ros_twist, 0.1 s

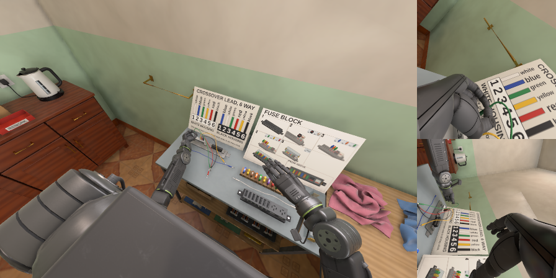R 418 -65 243, 73 27 -63, 11 86 49, 81, tips 13 -10 103, 18 89 104, 3 90 105, -11 90 102, -24 88 86. L 572 374 97, 96 -29 2, -29 -93 23, 0, tips 15 -33 90, 16 -44 91, 6 -37 54, -9 -36 48, -19 -35 43. Base. Head 29 50. Camera 120 37 700, 56 31 -77, 48 -88 0

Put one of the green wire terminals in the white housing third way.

right_twist: {linear: {x: 0.000, y: -0.003, z: 0.000}, angular: {x: 0.00, y: 0.00, z: 0.00}}
right_gripper: {position: 0.081}
right_thumb: {thumb_x: 0.000, thumb_y: 0.000, thumb_z: 0.000}
right_index: {index_x: 0.000, index_y: 0.000, index_z: 0.000}
right_middle: {middle_x: 0.000, middle_y: 0.000, middle_z: 0.000}
right_ring: {ring_x: 0.000, ring_y: 0.000, ring_z: 0.000}
right_little: {little_x: 0.000, little_y: 0.000, little_z: 0.000}
left_twist: {linear: {x: 0.017, y: -0.015, z: -0.046}, angular: {x: 0.00, y: -0.13, z: 0.22}}
left_gripper: {position: 0.000}
left_thumb: {thumb_x: 0.000, thumb_y: 0.000, thumb_z: 0.000}
left_index: {index_x: 0.000, index_y: 0.000, index_z: 0.000}
left_middle: {middle_x: 0.000, middle_y: 0.000, middle_z: 0.000}
left_ring: {ring_x: 0.000, ring_y: 0.000, ring_z: 0.000}
left_little: {little_x: 0.000, little_y: 0.000, little_z: 0.000}
cmd_vel: {linear: {x: 0.000, y: 0.000}, angular: {z: 0.00}}
head: {pan: 0.00, tilt: 0.00}
